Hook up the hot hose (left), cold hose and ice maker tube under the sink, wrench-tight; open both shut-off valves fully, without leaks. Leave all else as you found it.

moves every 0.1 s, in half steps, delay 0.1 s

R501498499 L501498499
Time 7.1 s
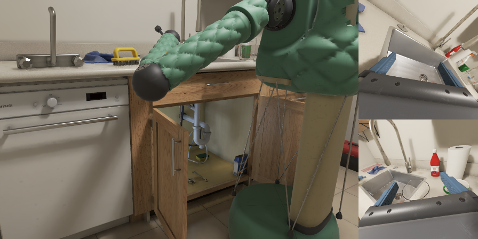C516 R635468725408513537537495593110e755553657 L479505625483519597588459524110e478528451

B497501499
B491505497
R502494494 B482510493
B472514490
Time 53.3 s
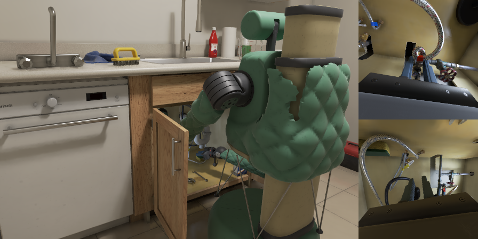C516 R535697704431532565438520424020e665679584 L464680717500600499414499448025e490639596

L508494502557500411500
L505492503550498425484
L503494502529498459500
L503496502508500491500
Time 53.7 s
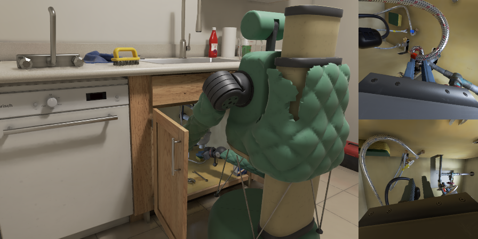C516 R535697704431532565438520424020e665679584 L465679718553577534433563461017e494647589

L498498499484500530500
L497500498465498561500
L495500497450496582500
L494498494444496592500
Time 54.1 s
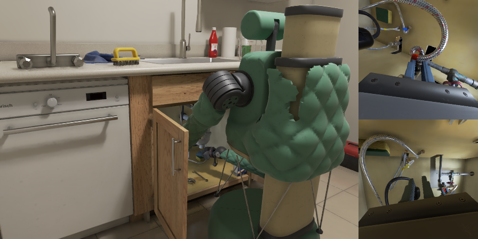C516 R535697704431532565438520424020e665679583 L464680717531593521420537453016e493646589

L494496494447498587500
L495494497458498573510
L498494499476498544509
L503494499494498510500
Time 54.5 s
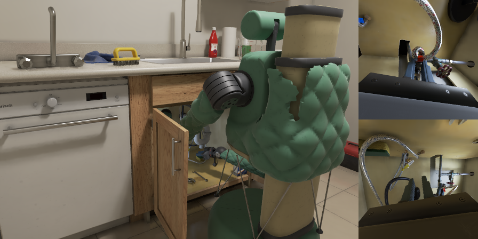C516 R534697704431532565438520424020e665679583 L462680716473596487418471450016e489637598

L506496501514498469500
L508496502531500437500
L510496504544502417500
L511494505553502410500
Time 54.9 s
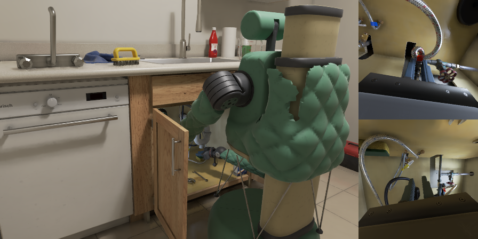C516 R534697704431532565438520424020e665679584 L464680717501600500414501449024e490639596

L505494503554498416500
L505494503548498429484
L502494501532498456500
L504496500509498489500
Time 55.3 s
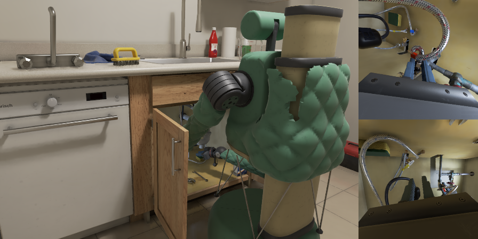C516 R535697704431532565438520424020e665679584 L465679718553578534433563461018e494647589

L501498498484498530500
L498500496462498561500
L496502495449498584500
L494500494445498590500
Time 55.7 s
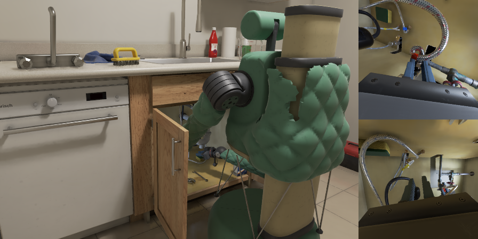C516 R535697704431532565438520424020e665679583 L464680718530593521420536453018e493647589

L496498495448496585500
L496496495458496573510
L499494497475498545507
L503496499494498510500
